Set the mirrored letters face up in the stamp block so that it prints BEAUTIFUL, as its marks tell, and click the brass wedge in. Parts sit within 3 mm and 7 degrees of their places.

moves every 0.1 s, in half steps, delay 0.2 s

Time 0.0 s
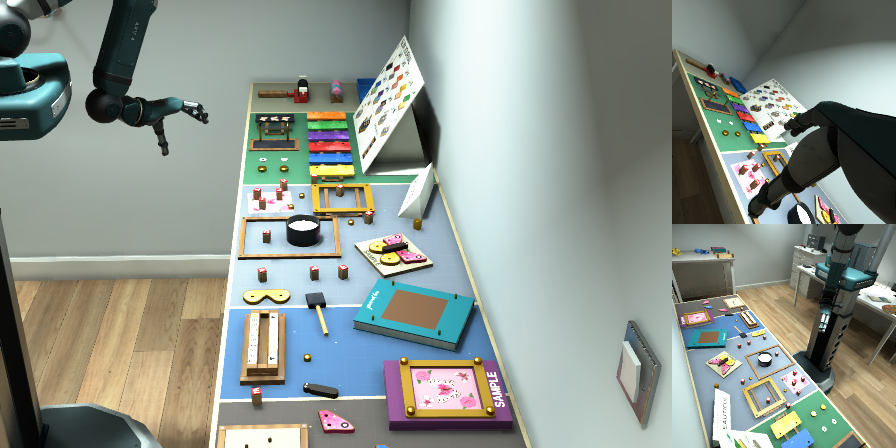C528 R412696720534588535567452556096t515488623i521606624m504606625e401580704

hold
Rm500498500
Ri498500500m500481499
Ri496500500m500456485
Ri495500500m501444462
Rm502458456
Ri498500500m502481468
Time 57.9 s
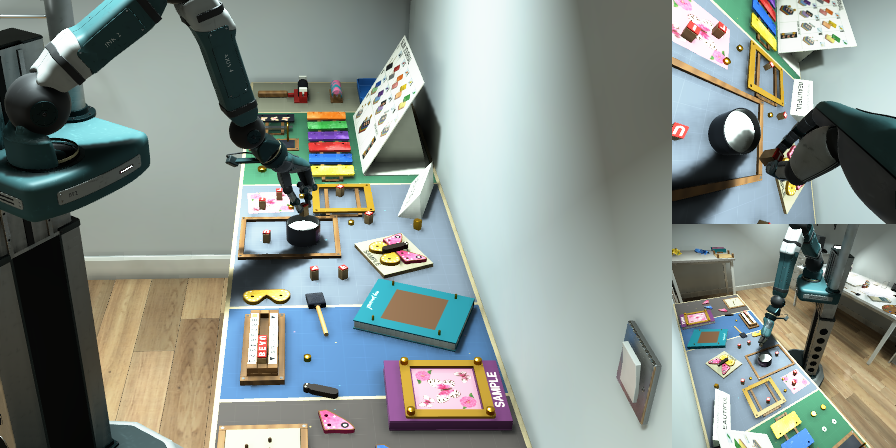C528 R486722678527594477565500576006t515530625i516559625m506543571e427589653

R510500353500530500500
R502500354498530501500
R494500356498530501500
R485498357499532498500
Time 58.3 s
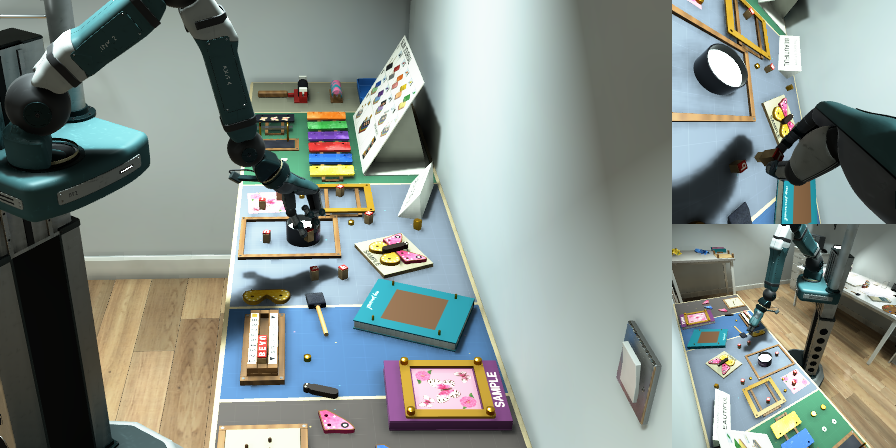C528 R488722653522593472578500563006t515530625i516559625m506543571e430588642

R477500356499532498500
R467500358498532501500
R459500360498534501500
R451500362498534501500
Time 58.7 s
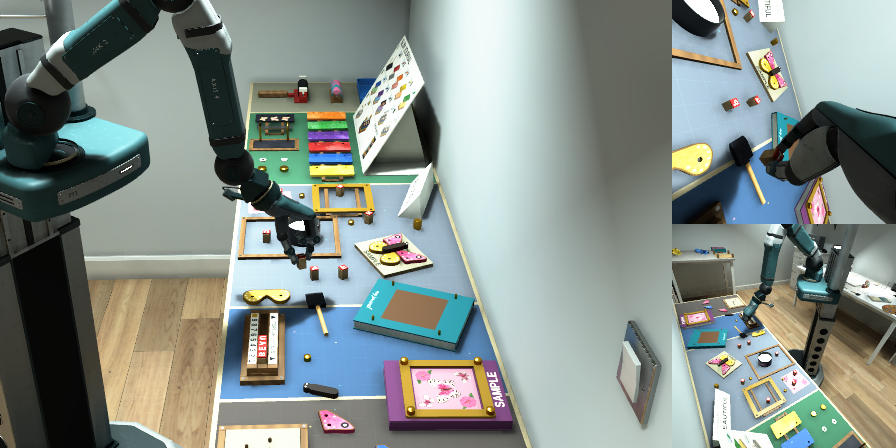C528 R483722621515593467591500542006t515530625i516559625m506543571e430586624

R443506369498534501500
R442528383498530501500
R447552404497526499500
R465564439498516501500
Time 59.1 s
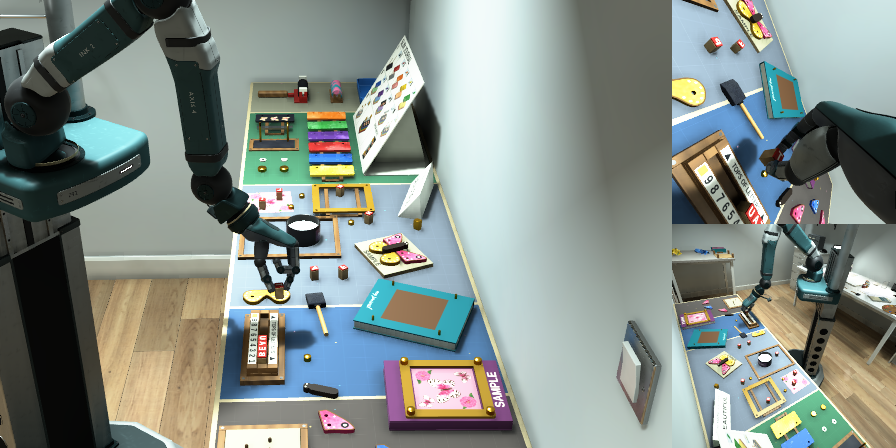C528 R472724596507593465598501520006t515530625i516559625m506543571e429586609

R484558472
R496534493
R498514497
R499502498499500498500
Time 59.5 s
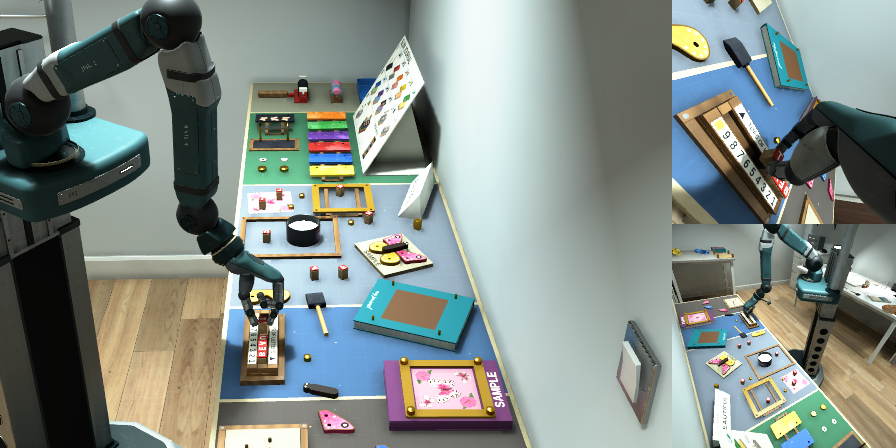C528 R467735589503593464599501513006t515530625i516559625m506543571e434596601

hold
hold
R501502497502502499500
R502506496502504499500
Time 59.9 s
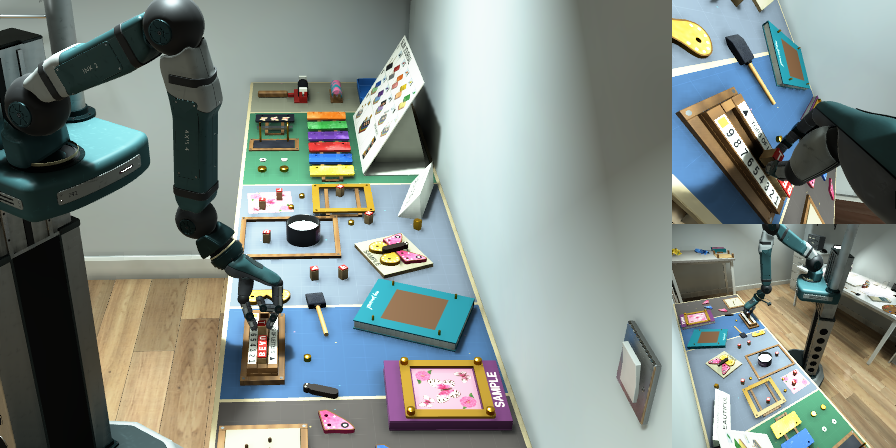C528 R467736589504593463599501513006t515530625i516559625m506543571e434597601

R502510496
R502512496
R501512497
R500512496
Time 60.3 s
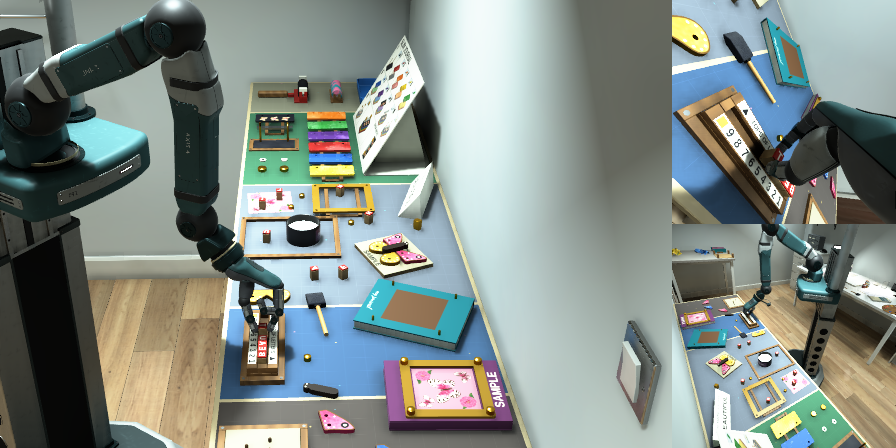C528 R468737588504593464599500511006t515530625i516559625m506543571e435599600

R499510494
R500506493
hold
R500500500500500500500
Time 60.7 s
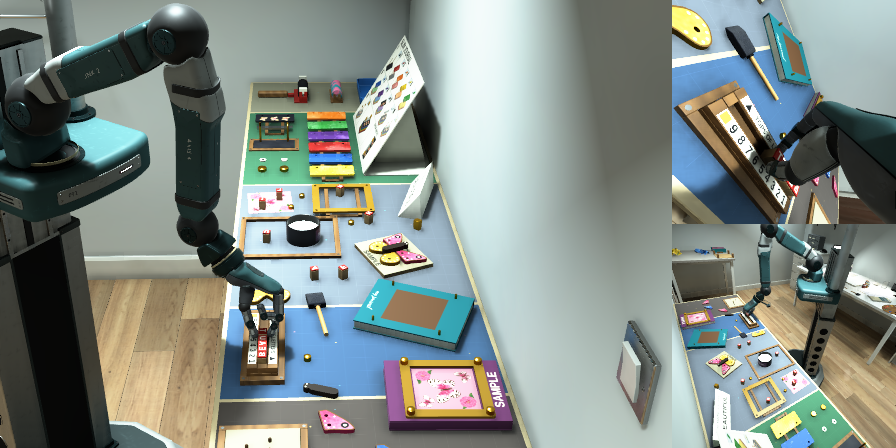C528 R468739587504593464599500511006t515530625i516559625m506543571e436601599

R500500500
hold
Ri500499500
Rt500501500i500499500
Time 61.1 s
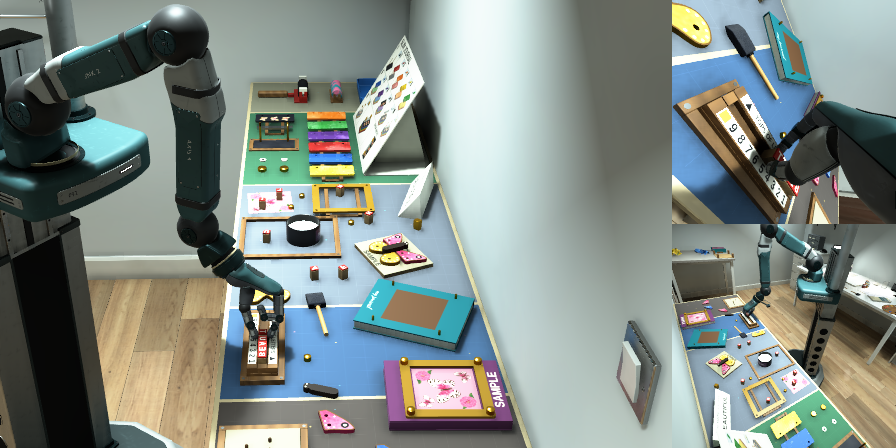C528 R468739587504593464599500511006t515530625i516559625m506543571e436601599

R500502500t500499500i500501500
Rt500496500i500503500
R500502500t500494500i500506500
R500498500t500491500i499512500m500500501
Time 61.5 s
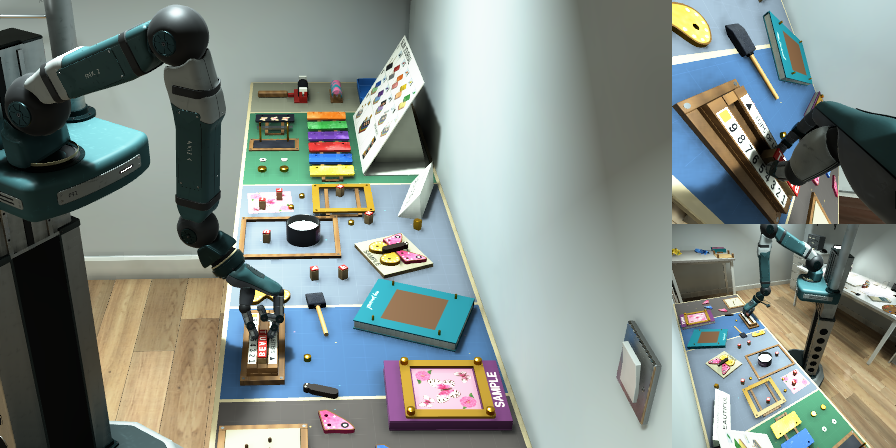C528 R468740587504593464599500511008t515529625i516560626m506543571e436601599

R500492500t500494500i499510500m500500502
R500474500t500497500
R503456505500498500500m500500502
R516440532500490500500
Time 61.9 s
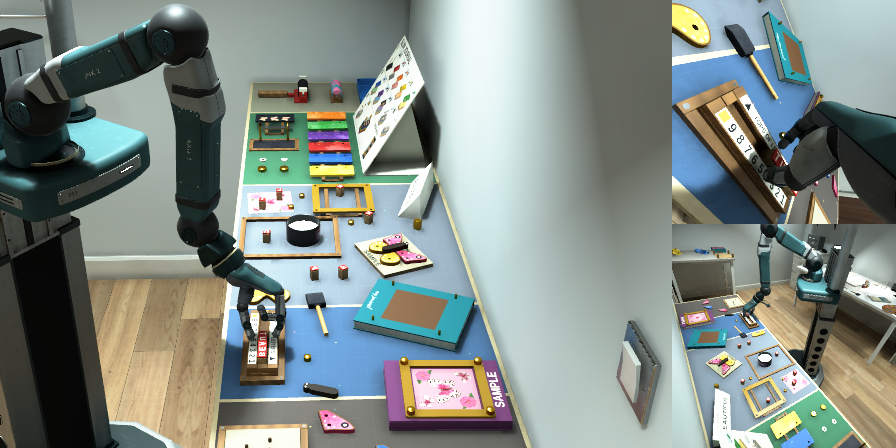C528 R468739587504593464599500511020t515522625i515570626m506543573e436600599

R533436562500482500500
R548456592500474500500t500501500
R553480613500470500500
R551496625500468500500
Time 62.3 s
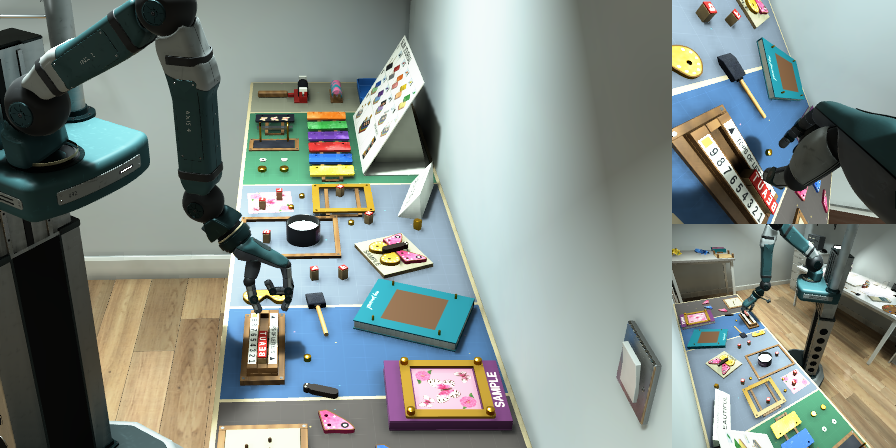C528 R474726597508593464598500522021t515522625i515572626m506543574e431589609

R545500631500468500500
R534500635500468500500
R528500638502468499500
R519502641502468499500
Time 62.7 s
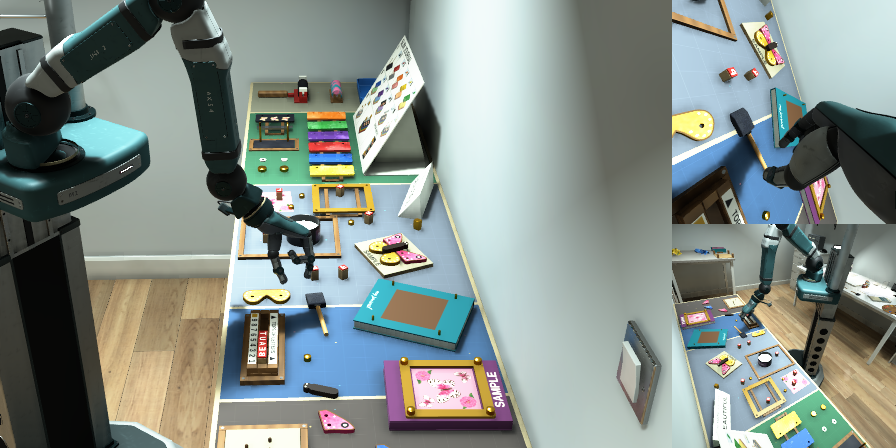C528 R483726619515593466591500541020t515522625i515572626m506543574e433589620

R512502641500468500500
R503500641500468500500
R495500641502470499500
R487500641503470501500
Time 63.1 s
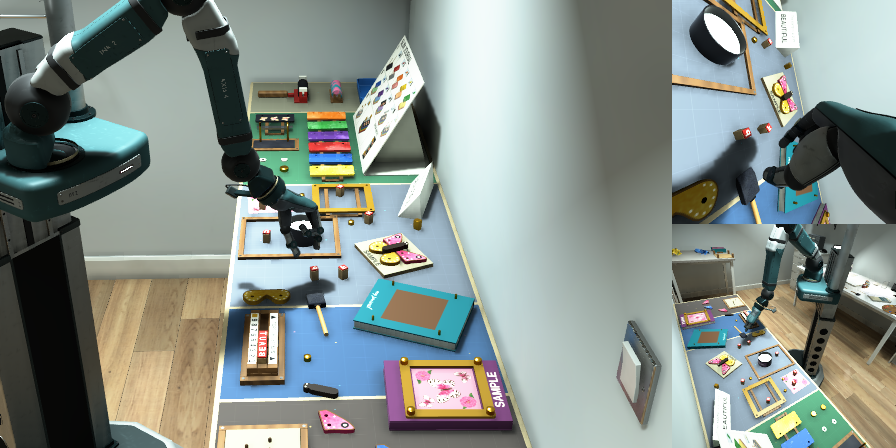C528 R487726650523593471578501563020t515522625i515572626m506543574e432590639

R478500639501470502500
R473500638500470500500
R465502635502470499500
R457502633502472499500
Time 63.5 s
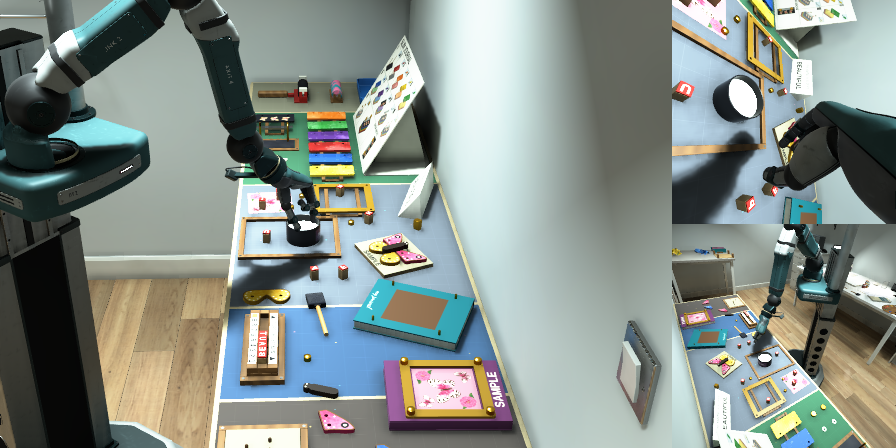C528 R484726677528593476563501577020t515522625i515572626m506543574e428591654

R451500632503472501500
R443498630501472502500
R436500626500472500500
R431504620502472499500
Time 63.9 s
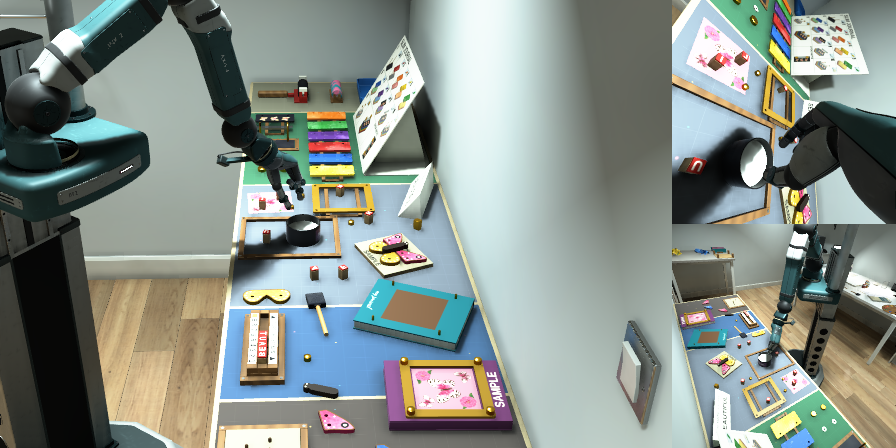C528 R476726700532593482549500587020t515522625i515572626m506543574e424593663

R428510615502474499500
R428528604501476502500
R435550583501480502500
R456560553500488500500
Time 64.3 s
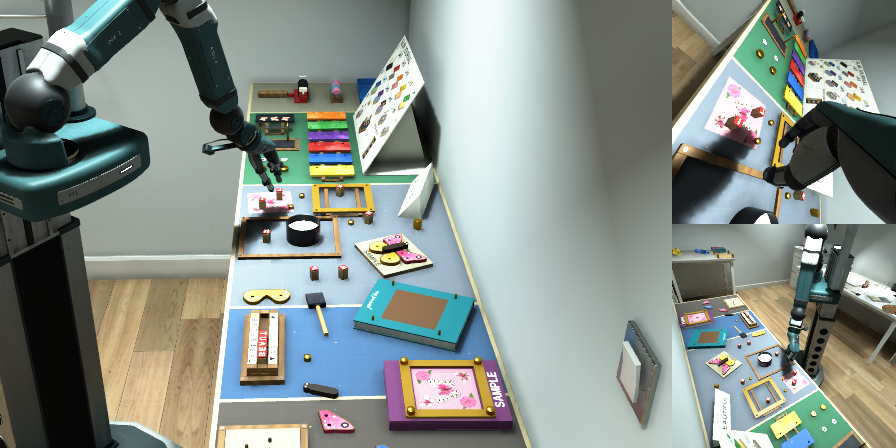C528 R461728726535593489529500596020t515522625i515572626m506543574e415597678

R479554524502494499500
R492532507
hold
hold
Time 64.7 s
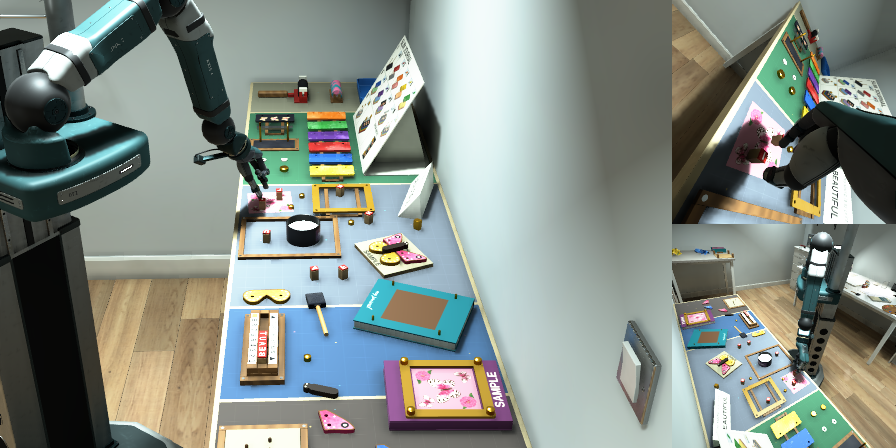C528 R456738733535593491523500597020t515522625i515572626m506543574e414604684

hold
R500512500t500506500i500494500
R501524502
R500528500t500506500i500494500
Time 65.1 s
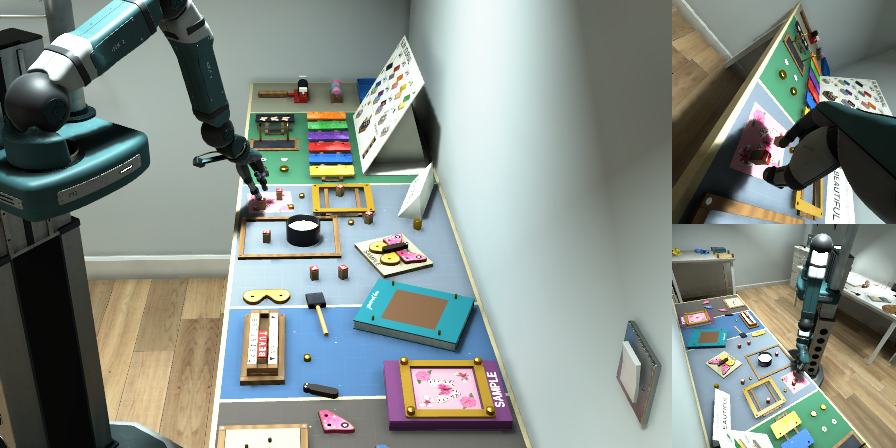C528 R456739733535593492523500597019t515523625i515571626m506543574e415606685

R500522500t500506500i500494500
R500512500t500505500i500494500
Rt500505500i500494500
Rt500506500i501493500
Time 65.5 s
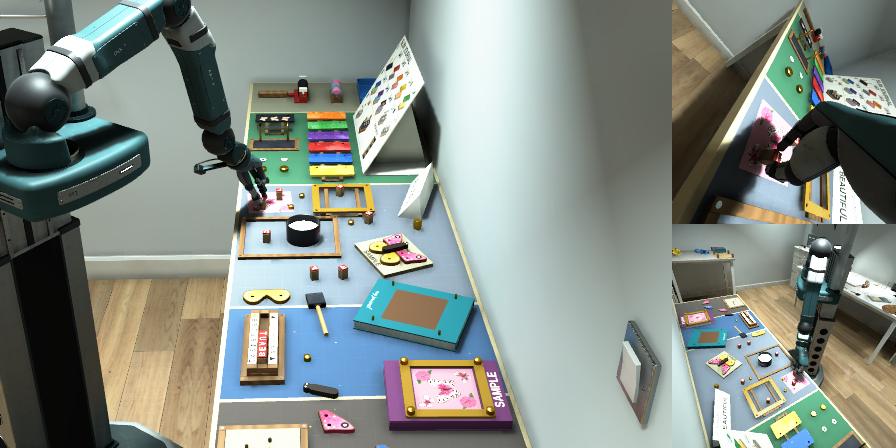C528 R456744734535593492523500597007t515531625i515563626m506543574e416610686

R500500500501502502500t500502499i500497499
R502500499502508508500t500502499i500497499m500500499
R503502498503516514500m500500498
R504500500507526521500
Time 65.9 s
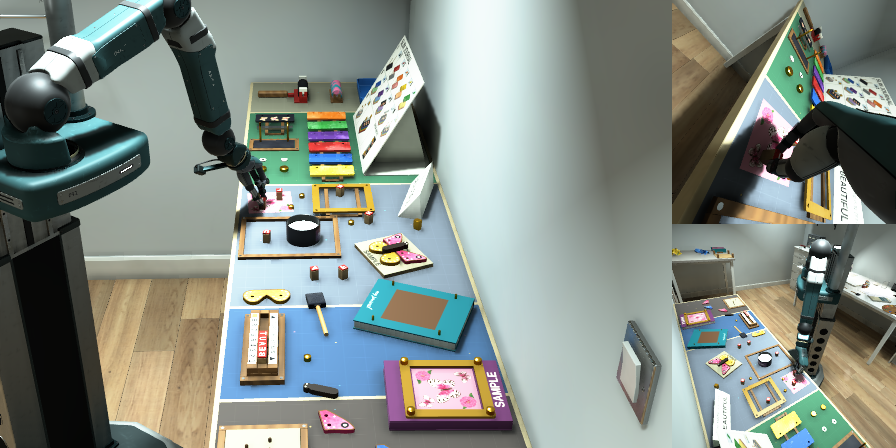C528 R456744734533594491526500597005t515532625i515560626m506543574e416610686

R504500500509532525500m500500498
R505500497508530523500
R505502497507524517500
R502502499505514509500
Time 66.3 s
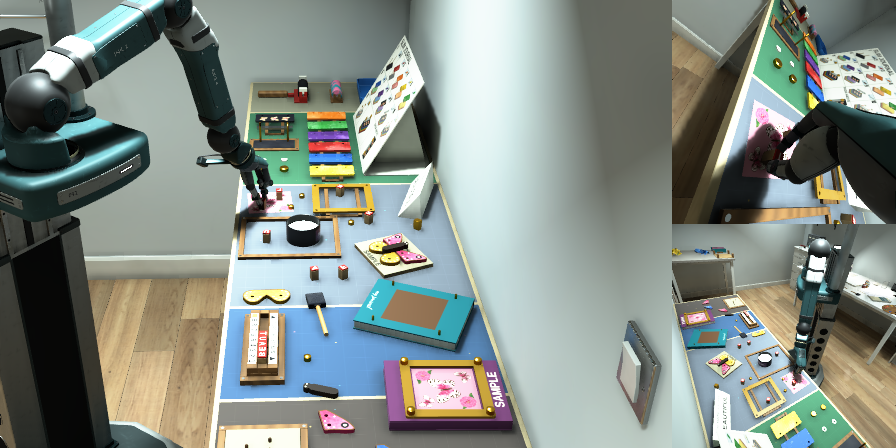C528 R456744734517598492544500590005t515532625i515560626m506544572e417610685

hold
R499500498
hold
R500496500
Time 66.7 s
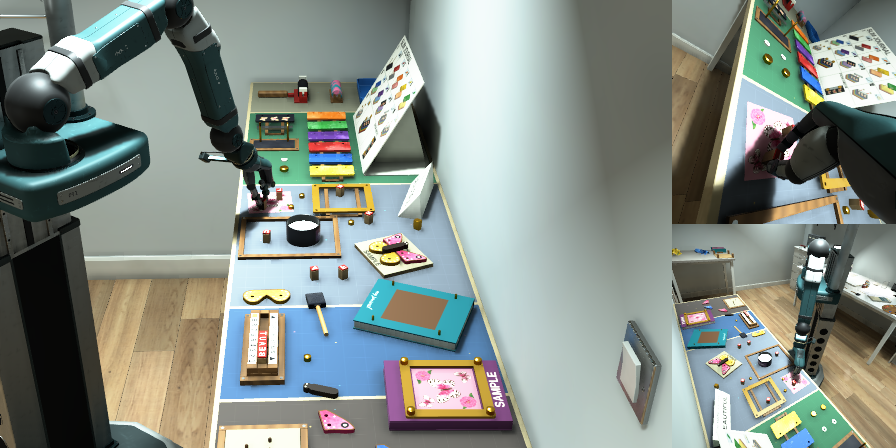C528 R456745734513599493550500587005t515532625i515560626m506544572e417610685

R500478500
R501452497
R511422487500504500500
R523404471500508500500
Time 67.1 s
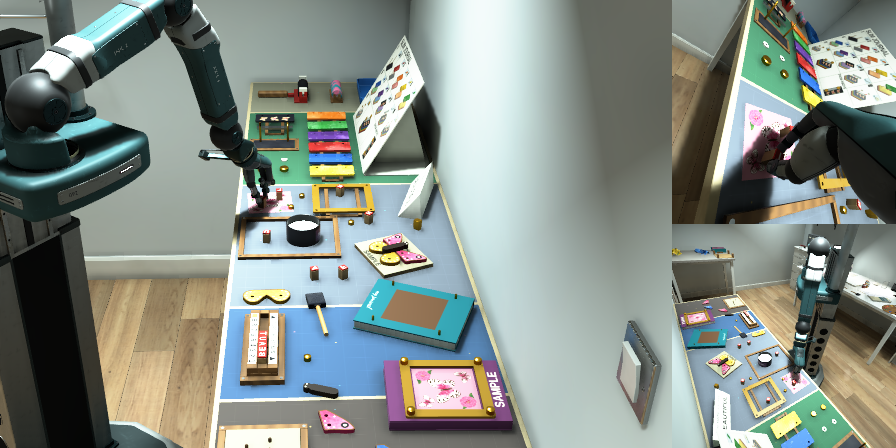C528 R456740733513599493550500587005t515532625i515560626m506544572e416606684

R542414441500514500500
R558440412500520500500
R567470392500524500500
R569488382500526500500
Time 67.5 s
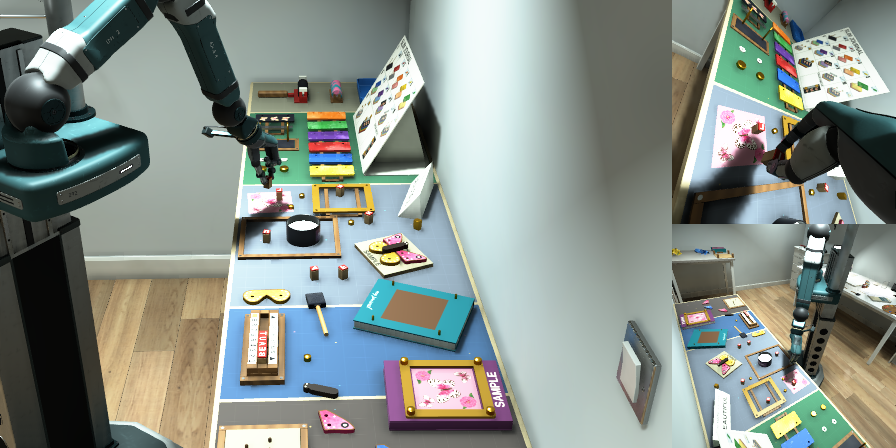C528 R464724723512599492557499582005t515532625i515560626m506544572e416592674

R565498375499526498500
R557500370499528498500
R551500367499528498500
R543500365497528499500
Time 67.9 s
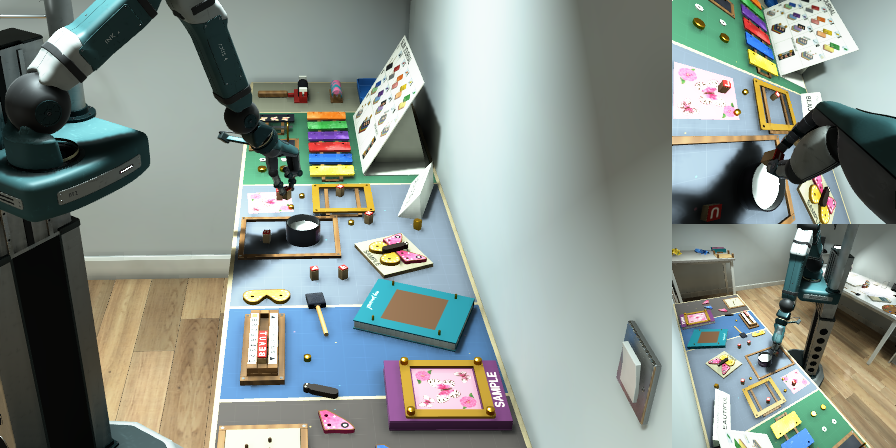C528 R475722702511599490570499571005t515532625i515560626m506544572e421590665

R537500364497528499500
R529500361497528499500
R521500359499530498500
R513500359499530498500
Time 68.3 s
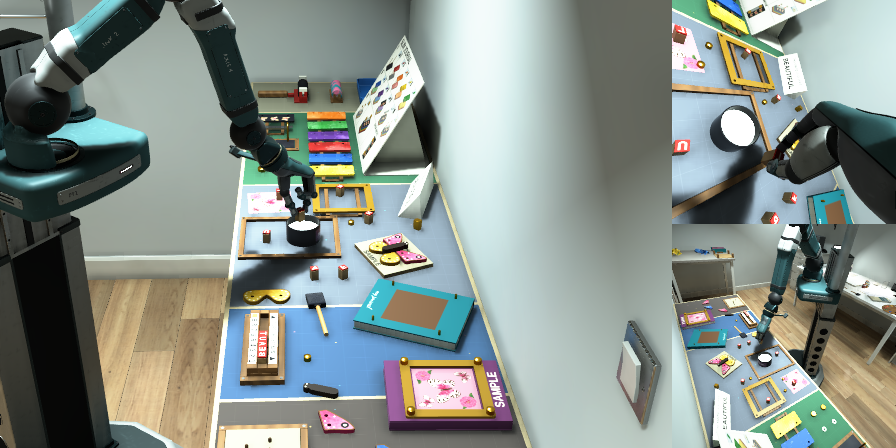C528 R483722672509599487584499554005t515532625i515560626m506544572e427587649

R505500359499530498500
R497500359497530499500
R490500358497530499500
R481500359497530499500
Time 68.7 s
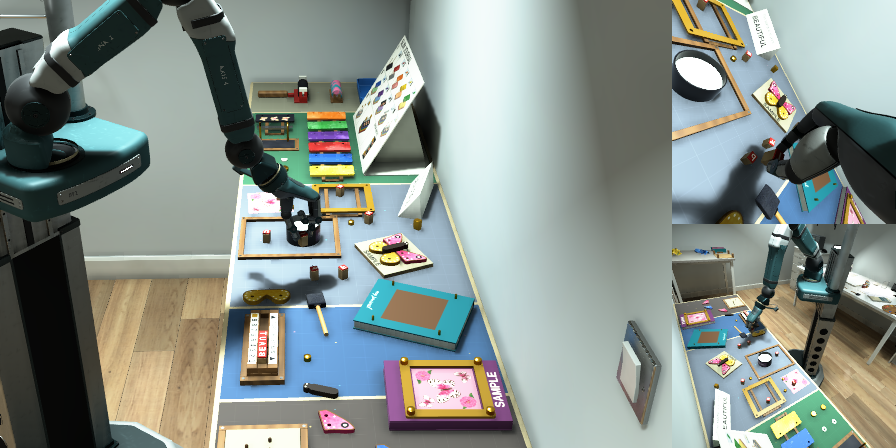C528 R484722645507599485594498535005t515532625i515560626m506544572e430586635

R471500360497532499500
R463500362497532499500
R456502366497532499500
R451508371497532499500
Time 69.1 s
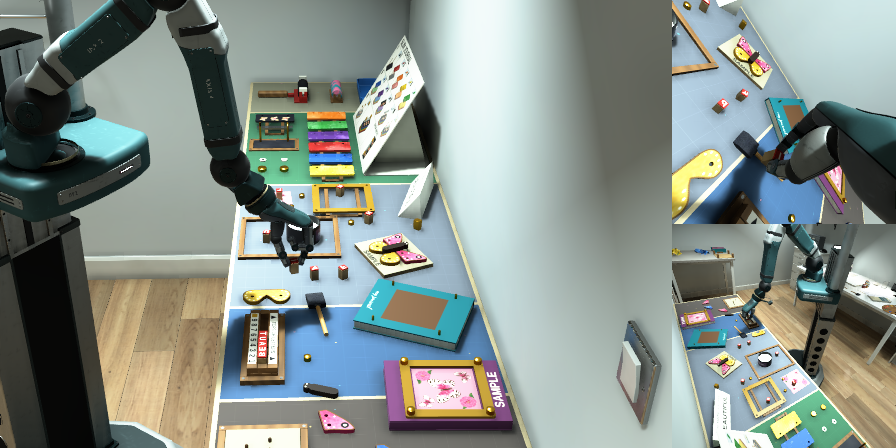C528 R479722618504599484599498514005t515532625i515560626m506544572e429584620

R449530386498530501500
R453552407498524501500
R469562442498514501500
R487556473
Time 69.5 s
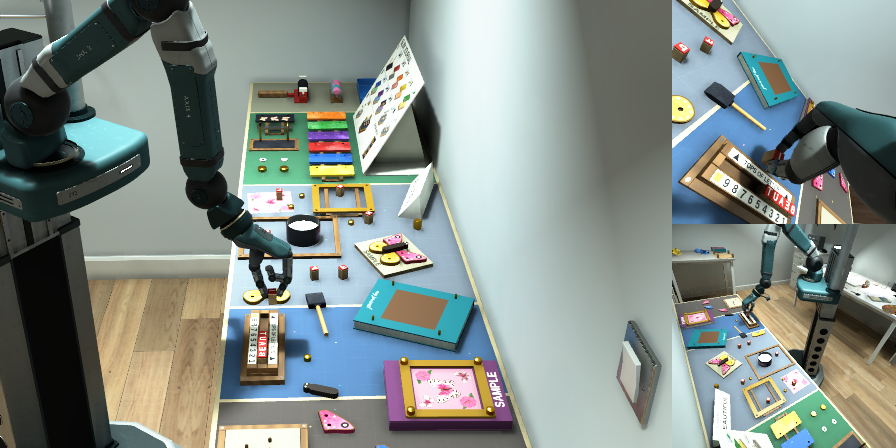C528 R469728596501598483600498494005t515532625i515560626m506544572e430588606

R495534491
hold
R499500498
hold
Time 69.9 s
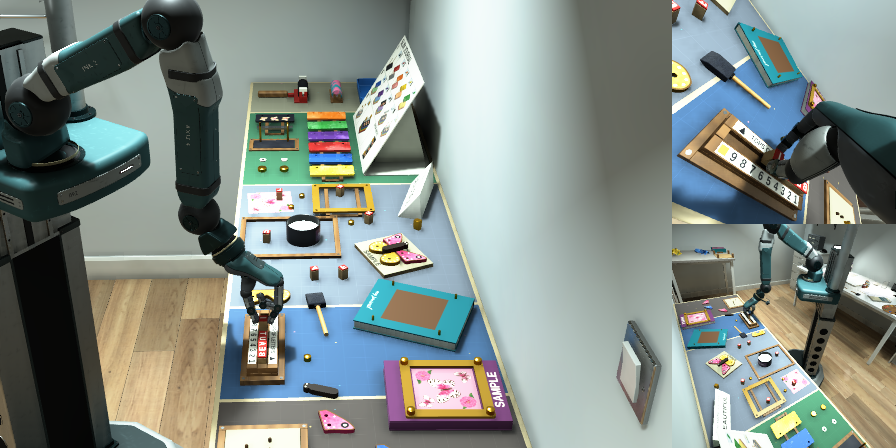C528 R467735592500598482600498491005t515532625i515560626m506544572e434595602

R500502500
R500506500497498499500
R499508498495496499500
R501510497
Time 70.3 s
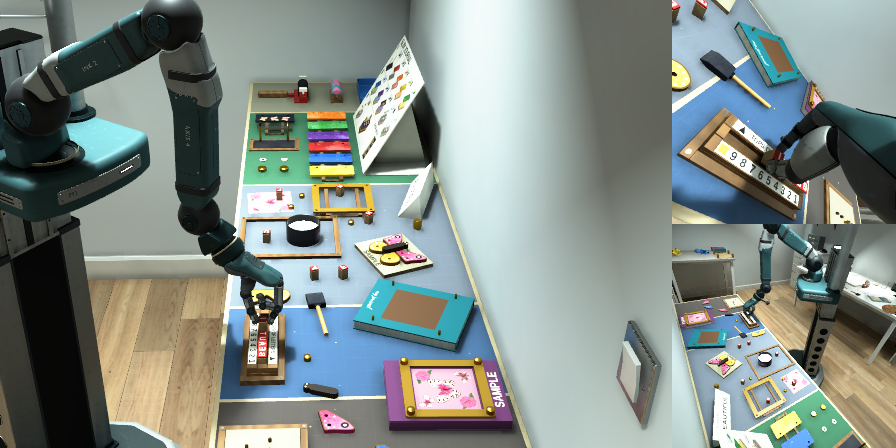C528 R467735592500598482600498491005t515532625i515560626m506544572e434595602

R501512497
R501512497
R500512496
R500508496
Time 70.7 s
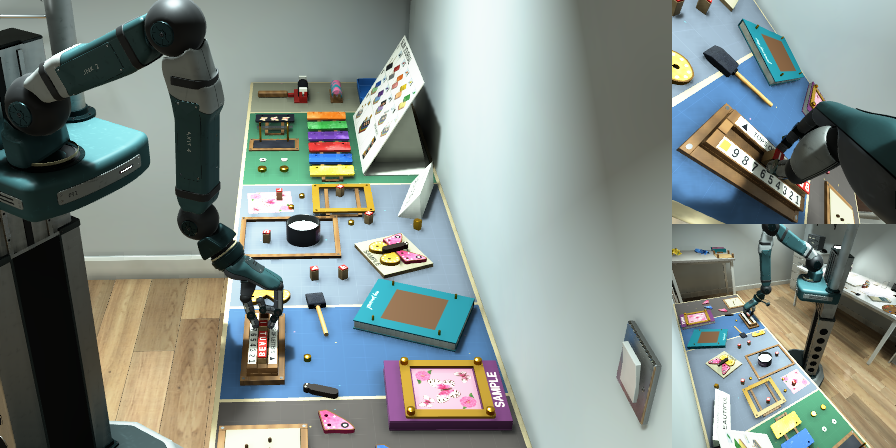C528 R467738592501598480600497493005t515532625i515560626m506544572e435598601

R500506496
hold
hold
hold
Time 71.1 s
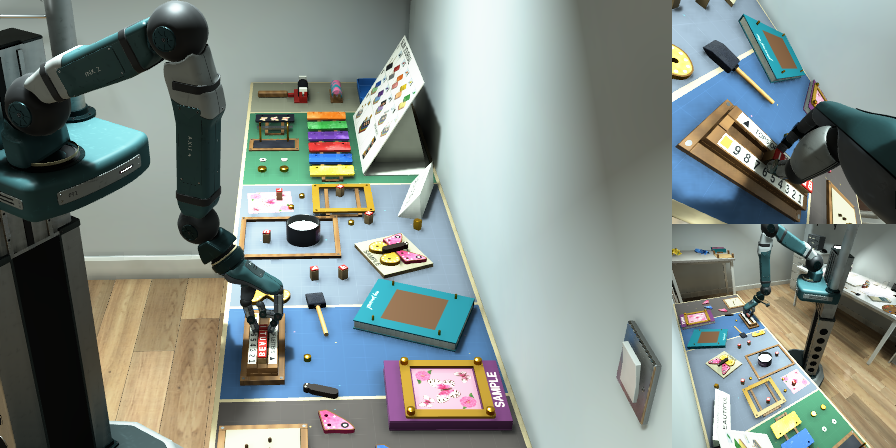C528 R467739591501598479600498493005t515532625i515560626m506544572e436600601

R500502500t500501500i500499500
Rt499500500i500499500
R500502500t500498500i500502500
R499502498t500496500i499504500
R499500498t500490499i499512499m500500501
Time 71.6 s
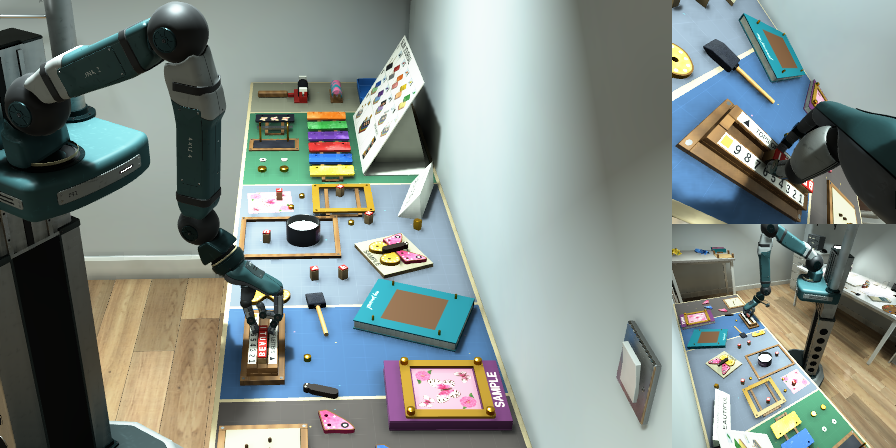C528 R467740591501598479600498493006t515531625i515561626m506544572e436600600

R500492500t500490499i499512499m500500502
R501474502t500493500i500508500
R505458504502500499500i500503500
R523442519509506495500m500500501
